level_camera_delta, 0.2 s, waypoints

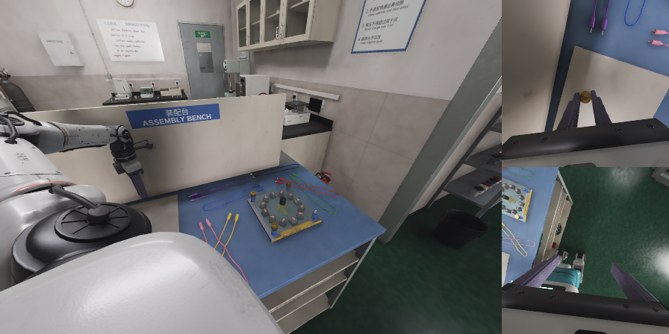R 311 51 -66, 0 100 0, 59 0 -81, 128. L -456 464 537, 0 100 0, 74 0 -67, 27. Base. Head 54 32. Camera 576, 0 53 85, 100 0 0

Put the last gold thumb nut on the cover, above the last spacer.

R500500500500500500500 L499500499500500500473 B500500459
